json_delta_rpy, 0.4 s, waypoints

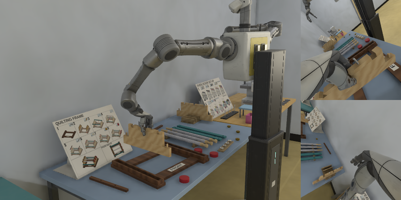R 533 -429 534, 0 0 -100, 77 64 0, 104, tips 9 -10 133, 25 112 135, 6 113 135, -11 113 131. L 305 599 198, 1 -1 -100, -2 100 -1, 13, tips 16 -34 134, 24 -63 136, 6 -63 135, -11 -61 132. Base. Camera -828 1671 739, 70 -68 -22, -70 -71 -3

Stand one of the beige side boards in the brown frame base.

{"right": {"position": {"x": -0.1, "y": 0.5, "z": 0.2}, "thumb": {"thumb_x": 0.0, "thumb_y": 0.1, "thumb_z": 0.0}, "index": {"index_x": 0.1, "index_y": -0.1, "index_z": 0.0}, "middle": {"middle_x": 0.1, "middle_y": -0.1, "middle_z": 0.0}, "ring": {"ring_x": -0.1, "ring_y": -0.2, "ring_z": 0.0}}, "left": {"position": {"x": -45.7, "y": 121.2, "z": -24.1}, "rotation": {"roll": 0.4, "pitch": -0.2, "yaw": -1.2}, "grip": 0.01, "thumb": {"thumb_x": 0.0, "thumb_y": -19.0, "thumb_z": -6.0}, "index": {"index_x": -1.4, "index_y": 10.0, "index_z": -4.2}, "middle": {"middle_x": -0.2, "middle_y": 3.6, "middle_z": -1.8}, "ring": {"ring_x": -0.4, "ring_y": 6.0, "ring_z": -2.4}}}
